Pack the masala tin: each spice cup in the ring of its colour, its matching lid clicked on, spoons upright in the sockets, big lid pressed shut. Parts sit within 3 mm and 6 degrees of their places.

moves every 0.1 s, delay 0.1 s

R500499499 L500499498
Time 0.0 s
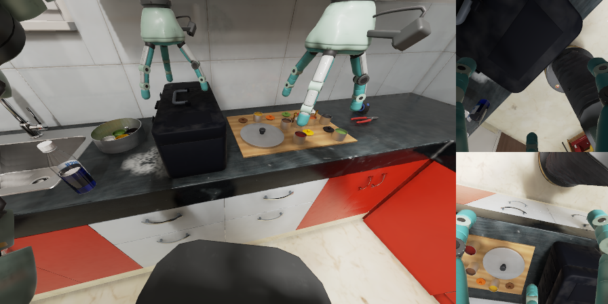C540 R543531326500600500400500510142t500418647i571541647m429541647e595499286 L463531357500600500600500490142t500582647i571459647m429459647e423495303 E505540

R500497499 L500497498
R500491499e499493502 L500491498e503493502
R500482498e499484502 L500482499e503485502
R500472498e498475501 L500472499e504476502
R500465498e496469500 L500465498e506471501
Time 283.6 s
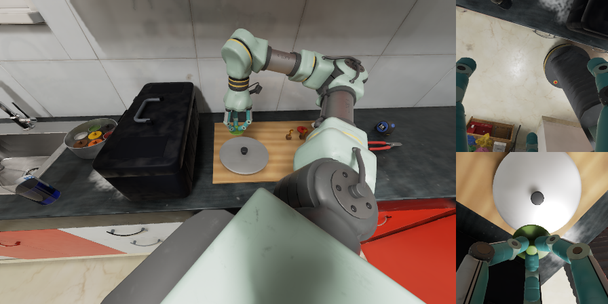C548 R503587357501600501511501401010t500487645i511506646m489506645e571543355 L375528278500600500567500574142t500582647i571459647m429459647e394492214 E452548

R447467455499510501500
R449462457499510501500
R451458459499510500500
R457460463500510500500
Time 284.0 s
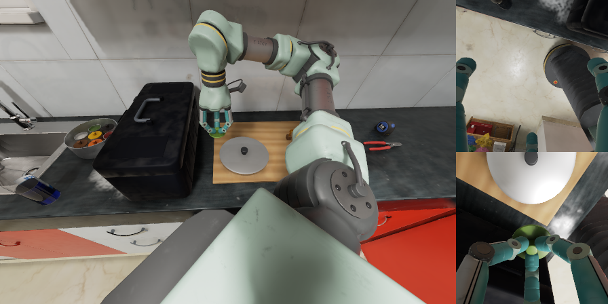C548 R486577345500600500500500400010t500487645i511506646m489506645e552535361 L375527278500600500567500574142t500582647i571459647m429459647e394492214 E452548

R465466469500508500500
R476475478i485491491m515491491
R486485487
hold
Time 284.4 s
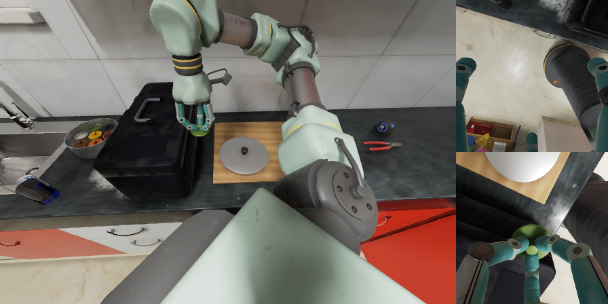C548 R477568337500600500494500400010t500487645i511506646m489506645e540529361 L375528278500600500567500574142t500582647i571459647m429459647e394492214 E452548

hold
hold
hold
hold
R501499498500501500500 B501501500
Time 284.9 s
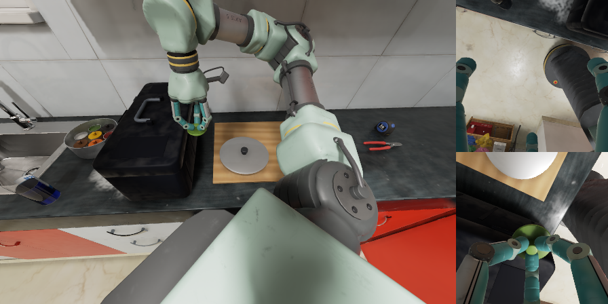C548 R477568337500600500493500400010t500487645i511506646m489506645e539529361 L375527278500600500567500574142t500582647i571459647m429459647e394492214 E452548

B505505500
B511511500
B516517500
R495499498 B522522500
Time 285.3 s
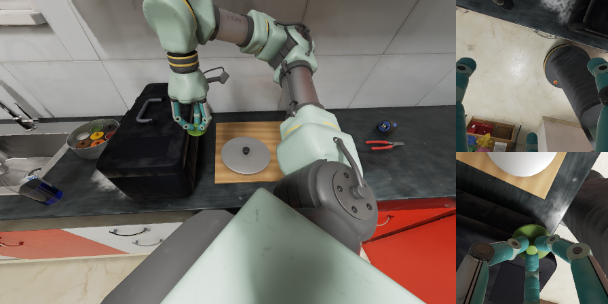C548 R476568337500600500492500400010t500487645i511506646m489506645e537529361 L374527278500600500567500574142t500582647i571459647m429459647e392492214 E452548

B527527499
B532532499
B536537500
B540541500
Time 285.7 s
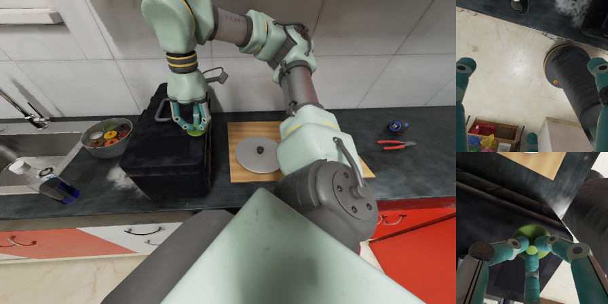C548 R476568337500600500492500400010t500487645i511506646m489506645e538529361 L374527278500600500567500574142t500582647i571459647m429459647e393492214 E452548

B544544499
R499498498 B547546499
B549549500
B550551500
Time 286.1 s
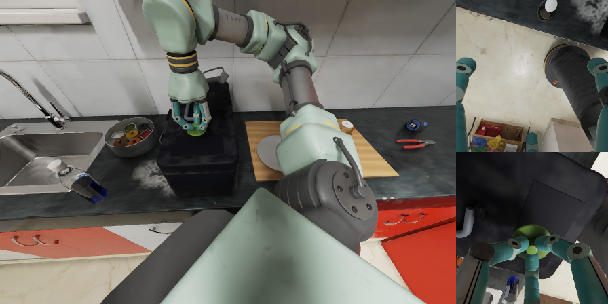C548 R476568337500600500493500400010t500487645i511506646m489506645e538529361 L374528278500600500567500574142t500582647i571459647m429459647e394492214 E452548

B551552499
B551552499
B551552500
B550551500
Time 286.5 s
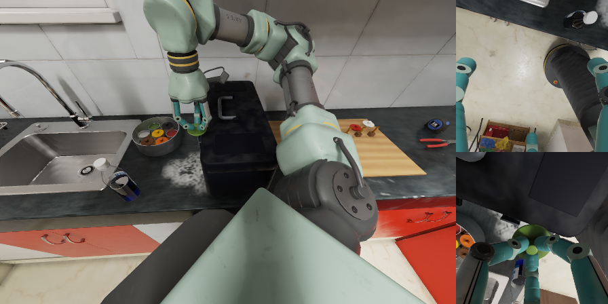C548 R477568337500600500492500400010t500487645i511506646m489506645e539529361 L375528278500600500567500574142t500582647i571459647m429459647e394492214 E452548

Rt500512493m514491491 B549549499
B547546499
B544543500
Rt500513493i484491490m515490490 B540540500
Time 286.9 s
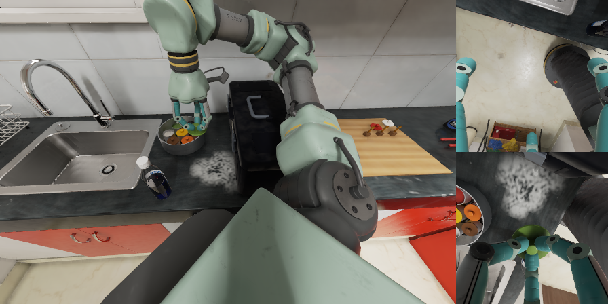C548 R477568336500600500492500400010t500487645i511506646m489506645e540529361 L375528278500600500567500574142t500582647i571459647m429459647e395492214 E452548

B536537499
Rt500514492i483490489m516489489 B531532499
B526527500
B521522500
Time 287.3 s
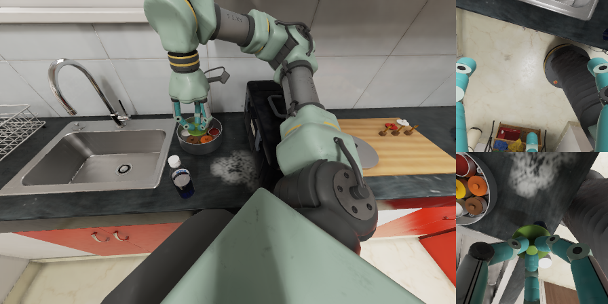C548 R477568336500600500492500400009t500487645i511506645m489506645e540529361 L375528278500600500567500574142t500582647i571459647m429459647e395492214 E452548

Rm517489489 B517517500
B511511500
hold
hold
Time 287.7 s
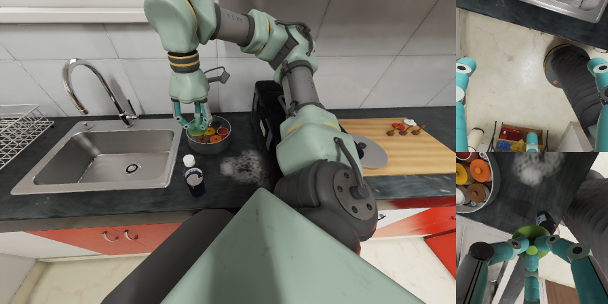C548 R477568336501600500492500400009t500487645i511506645m489506645e541529361 L375528278500600500567500574142t500582647i571459647m429459647e396492214 E452548

hold
hold
hold
hold
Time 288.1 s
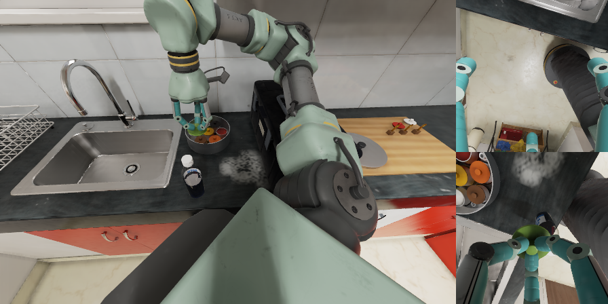C548 R477568337500600500492500400009t500487645i511506645m489506645e538529361 L375527278500600500567500574142t500582647i571459647m429459647e393492214 E452548

hold
hold
hold
hold
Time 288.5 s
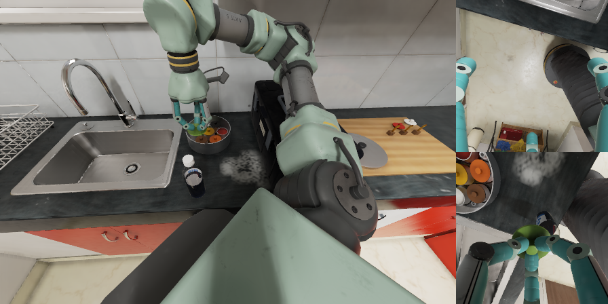C548 R477568336500600500492500400009t500487645i511506645m489506645e539529361 L375528278500600500567500574142t500582647i571459647m429459647e394492214 E452548

hold
hold
hold
R499508507500502500500
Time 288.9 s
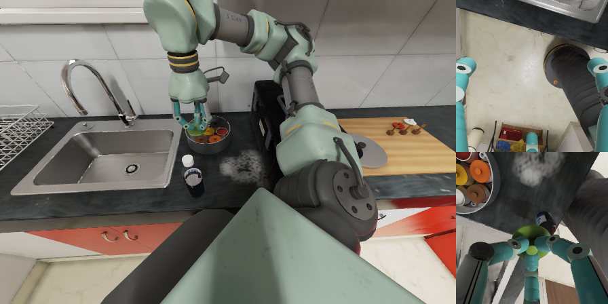C548 R477568337500600500492500400009t500487645i511506645m489506645e539529361 L375527278500600500567500574142t500582647i571459647m429459647e394492214 E452548

R498518515500503500500
R497531528500506500500
R495540537500507500500
R494543545500508500500
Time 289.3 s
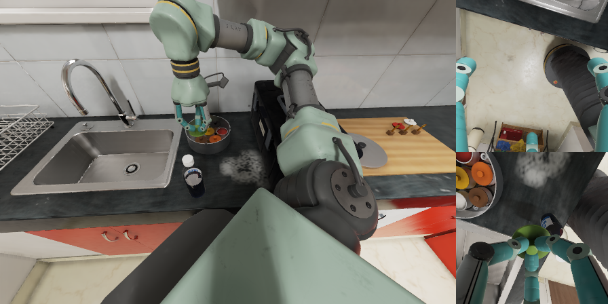C548 R475575344500600500488500401009t500487645i511506645m489506645e541534362 L375527278500600500567500574142t500582647i571459647m429459647e394492214 E452548

R493543551501508500500
R493538556501509500500
R492533559501510500500
R492528561501511501500
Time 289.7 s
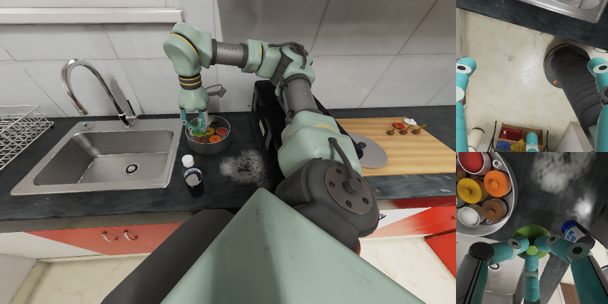C548 R473588360500600499478499402009t500487645i511506645m489506645e542540363 L375527278500600500567500574142t500582647i571459647m429459647e394492214 E452548

R492526563501511501500
R492524564501510500500
R491523565501509500500
R491522564501509500500
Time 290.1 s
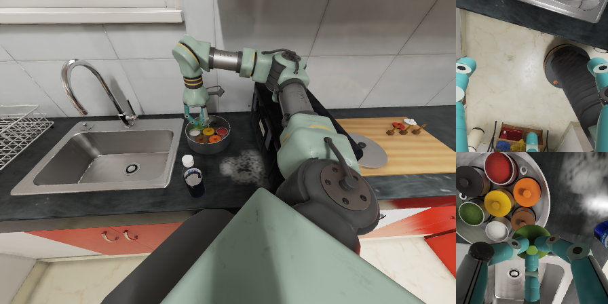C548 R470597380500600499468499405009t500487645i511506645m489506645e538544364 L375527278500600500567500574142t500582647i571459647m429459647e394492214 E452548

R491521564501510500500
R491521563501510500500
R491522559502510500500
R493523545
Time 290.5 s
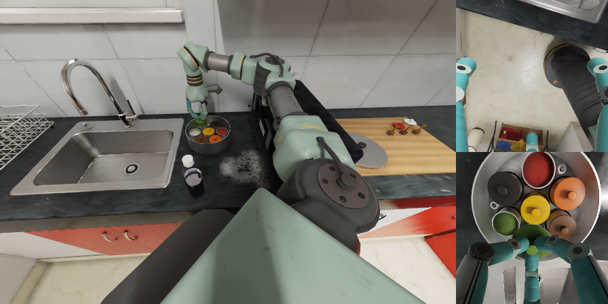C548 R467604401500600499458499409009t500487645i511506645m489506645e528547364 L375527278500600500567500574142t500582647i571459647m429459647e394492214 E452548

R495522529
R498516514
R499508505
hold
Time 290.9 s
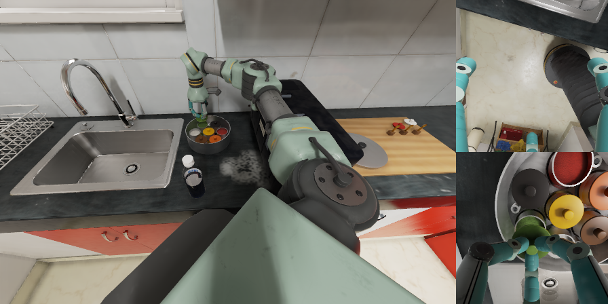C548 R467610408500600500455500411009t500487645i511506645m489506645e522550364 L375527278500600500567500574142t500582647i571459647m429459647e394492213 E452548

hold
hold
hold
R500509498
R500519499
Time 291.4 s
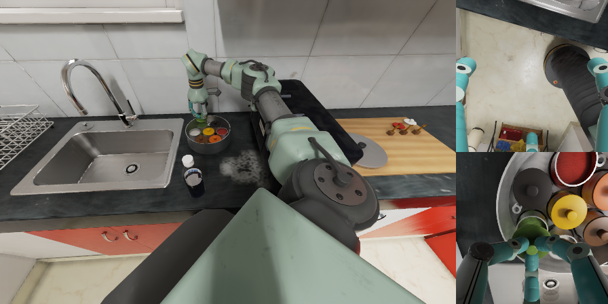C548 R466611409500600500455501411009t500487645i511506645m489506645e522551364 L375527278500600500567500574142t500582647i571459647m429459647e394492214 E452548

R500524498
R500522499
R500519498
R500516498
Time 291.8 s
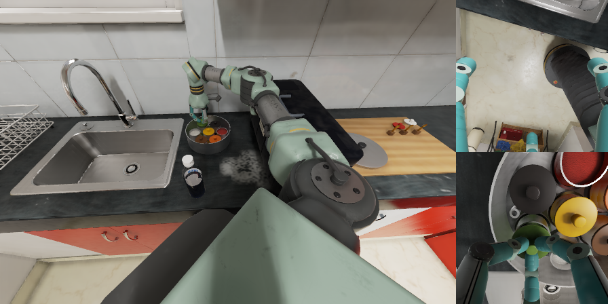C548 R466618409500600500455500411009t500487645i511506645m489506645e521555364 L375527278500600500567500574142t500582647i571459647m429459647e394492213 E452548

R500512498
R501508498
R501507498t500515492i482489488m518490488
R501503499t500516492i481489488m519489488
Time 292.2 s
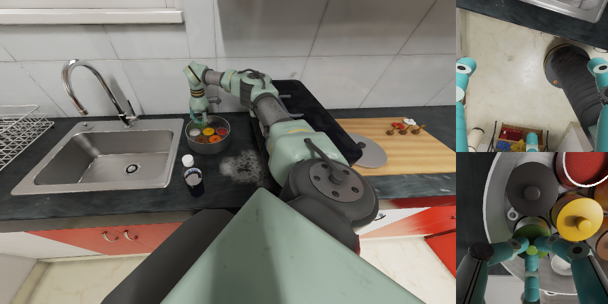C548 R466620409500600501455501411009t500487645i511506645m489506645e521556364 L375527278500600500567500574142t500582647i571459647m429459647e394492214 E452548

R501497499t500516491m519489487
R501491499i481489487
R501490499500500500500
hold
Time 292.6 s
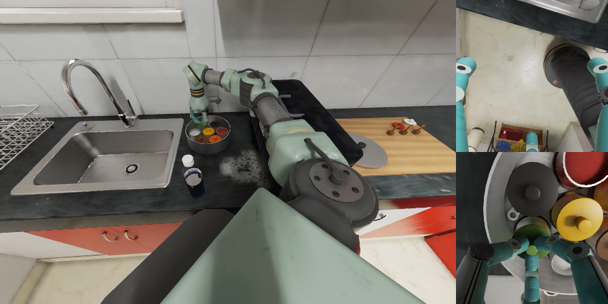C548 R466619409500600500455500411009t500487645i511506645m489506645e521555363 L375528278500600500567500574142t500582647i571459647m429459647e394492214 E452548

hold
hold
hold
hold
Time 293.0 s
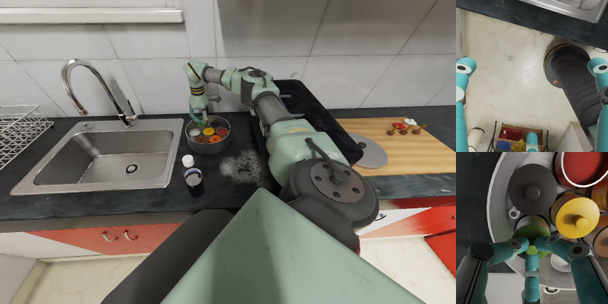C548 R466618409500600500455500411009t500487645i511506645m489506645e521555364 L375527278500600500567500574142t500582647i571459647m429459647e394492214 E452548

R500502498
R500506498
hold
R500503498
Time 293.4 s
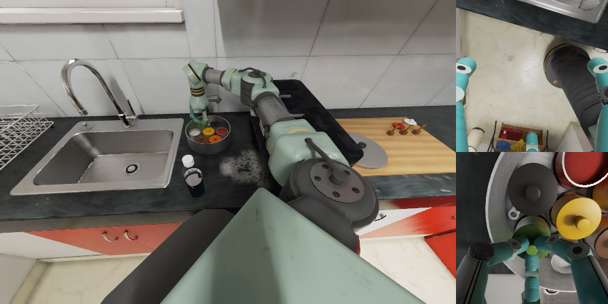C548 R466620409500600500455500411009t500487645i511506645m489506645e521556364 L375527278500600500567500574142t500582647i571459647m429459647e394492213 E452548

hold
R501499498
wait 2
Rt500508496i490494495m510494495
Rt500499500i499500500m501500500
Rt500498500i501501500m499501500
Rt500498500i502501500m498501500
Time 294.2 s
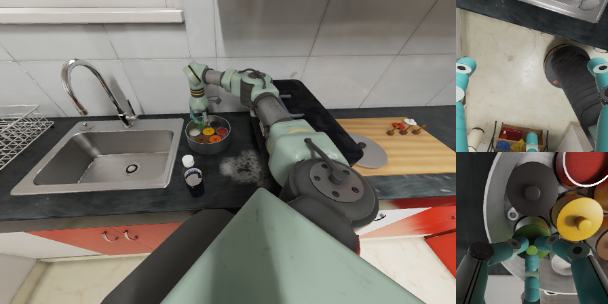C548 R466620409500600500455500411013t500485645i512507646m488507646e521556364 L375527278500600500567500574142t500582647i571459647m429459647e394492214 E452548

Rt500497500i503502500m497502500
Rt500497500i504502500m497502500
Rt500498500i504502500m497502500
Rm497502500
Ri503501500m497501500
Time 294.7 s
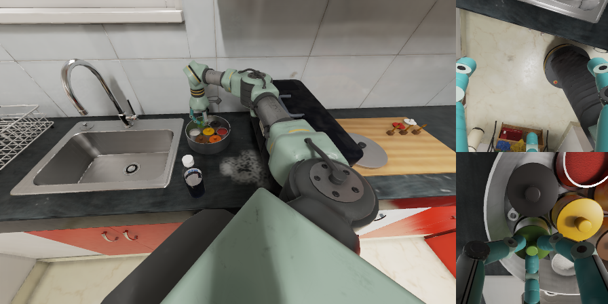C548 R466620409500600500455500411019t500482645i515509645m485509645e521556364 L375527278500600500567500574142t500582647i571459647m429459647e394492214 E452548

Rt500499500
R500491498
R500478498i500500501m500500501
R500463491t500499501i501501501m499501501
R500453477t500498501m499501501
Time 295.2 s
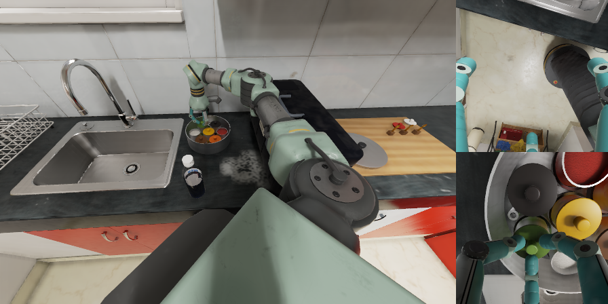C548 R466617409500600500455500411022t500482645i517509646m483509646e522553364 L375527278500600500567500574142t500582647i571459647m429459647e394492213 E452548

R500452460t500498501i501501501
R500458444t500498501i501501501m499501501
R500465434
R500470429t500499500m499501500
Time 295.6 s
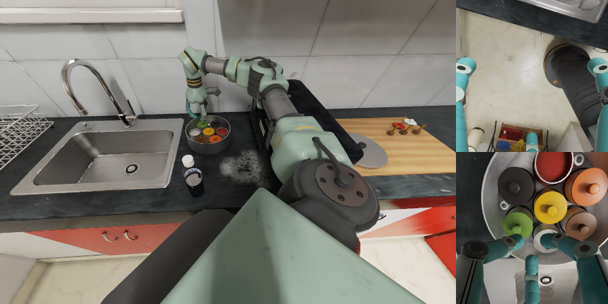C548 R466603397500600501455501411026t500479646i518510647m482510646e530547364 L375527278500600500567500574142t500582647i571459647m429459647e394492214 E452548

R499471427t500499500
R499472427
R499472427
R499471427i501500500
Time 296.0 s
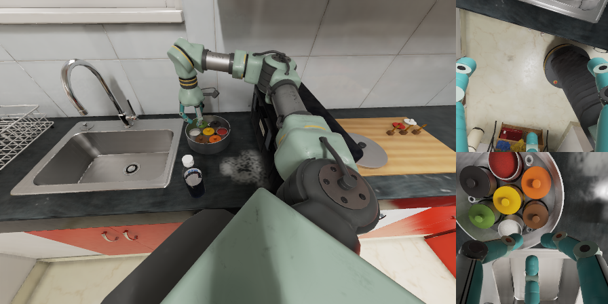C548 R465595376500600501455501411027t500478646i518511647m481511646e535543364 L375527278500600500567500574142t500582647i571459647m429459647e394492214 E452548

R499468428
R499464430
R500459433
R500455437
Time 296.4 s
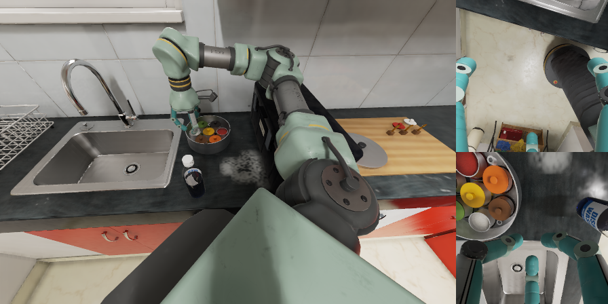C548 R465585354500600501455501411028t500478647i519511647m481511646e533539364 L375527278500600500567500574142t500582647i571459647m429459647e394492214 E452548

R500456445
R500462455
R500472468
hold
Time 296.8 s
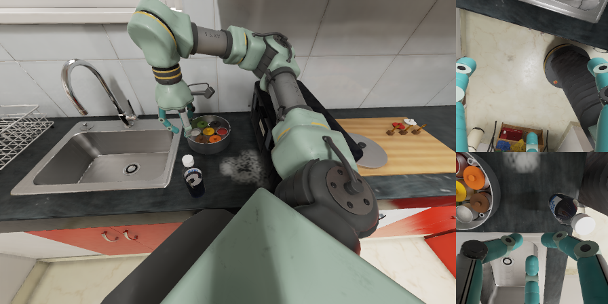C548 R465573338500600501455501411028t500478647i519511647m481511646e527532362 L375527278500600500567500574142t500582647i571459647m429459647e394492214 E452548

R501492491499500500500
hold
hold
hold
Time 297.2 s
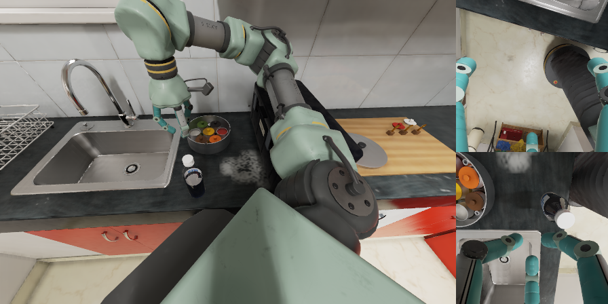C548 R465570335500600500455500411028t500478647i519511647m481511646e527531362 L375527278500600500567500574142t500582647i571459647m429459647e394492214 E452548

hold
B499499500
B495495500
B490490500
B484484500
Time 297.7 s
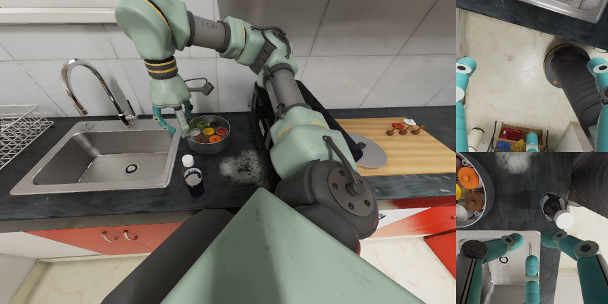C548 R466570335500600500455500411028t500478647i519511647m481511646e529531362 L375528278501600500567500574142t500582647i571459647m429459647e396492214 E452548

B479478500
B474473500
B469469500
B465464500
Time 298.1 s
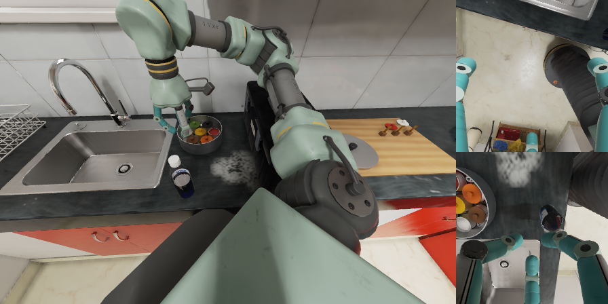C548 R466570335500600500455500411028t500478647i519511647m481511646e530531362 L375527278500600500567500574142t500582647i571459647m429459647e397492214 E452548

B461460500
R501499500 B458457500
B455454500
B452451500
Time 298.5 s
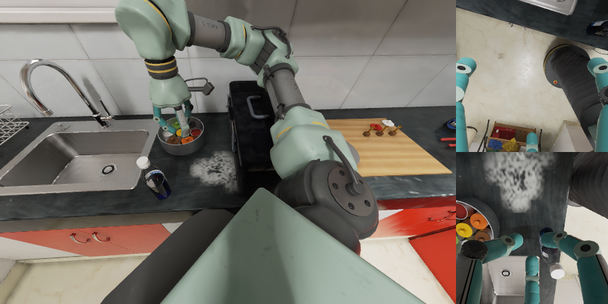C548 R465570335500600500455500411028t500478647i519511647m481511646e531531362 L375528278500600500567500574142t500582647i571459647m429459647e398492214 E452548

B450449500
B449448500
B449447501
B449448501
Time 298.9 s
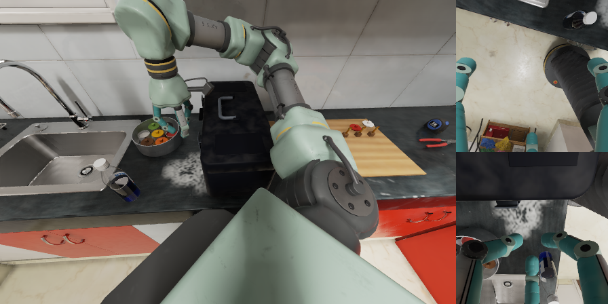C548 R465570335500600500455500411028t500478647i519511647m481511646e530531362 L375527278500600500567500574142t500582647i571459647m429459647e398492214 E452548

B449448500
B450449500
B452451500
B455454500
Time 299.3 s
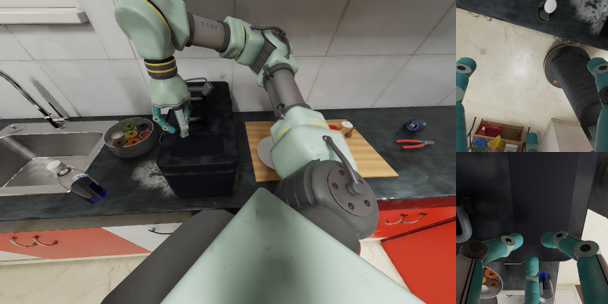C548 R465570335500600500455500411028t500478647i519511647m481511646e530531362 L375527278500600500567500574142t500582647i571459647m429459647e397492214 E452548

B458457500
B461460500
B464464500
B469468500
